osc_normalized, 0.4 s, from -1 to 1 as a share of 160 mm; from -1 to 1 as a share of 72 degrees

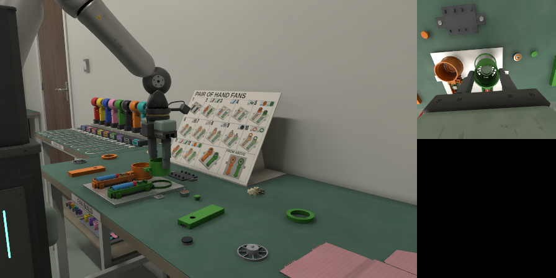R -64 -398 79, 0 0 -100, -100 -1 0, 55. Base. Camera -834 81 304, 75 -64 -18, -65 -76 -1

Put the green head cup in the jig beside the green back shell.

[0.012, -0.001, -0.064, 0.000, 0.000, 0.000, 0.17, 0.000, 0.000, 0.000]
